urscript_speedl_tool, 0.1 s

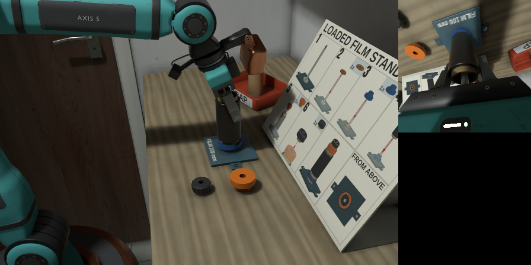R 44 421 770, 33 94 4, -11 0 99, 55. Camera 1391, -4 53 85, 100 8 0

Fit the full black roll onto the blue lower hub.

speedl(in_tool([0.000, 0.000, 0.000, 0.02, 0.00, -0.01]), a=5)
rq_move(78)
